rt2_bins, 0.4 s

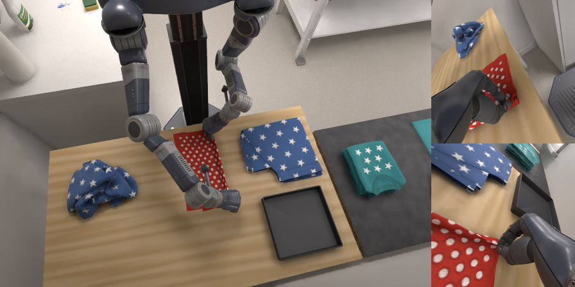R 602 22 829, 0 0 -100, 14 99 0, 0, tips 15 44 123, 18 56 125, 6 50 124, -13 50 122, -28 52 109. L 284 21 830, 0 0 -100, -8 100 0, 0, tips 12 -43 122, 21 -44 123, 7 -53 126, -13 -50 122, -28 -51 110. Base. Camera 781 -87 1852, -39 10 -92, 22 97 1

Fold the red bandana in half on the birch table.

0 128 131 129 128 128 128 163 125 95 138 129 148 133 127 145 131 128 140 128 129 140 127 128 130 129 128 128 128 168 126 157 137 129 105 131 127 110 130 128 115 127 129 115 128 128 128 128
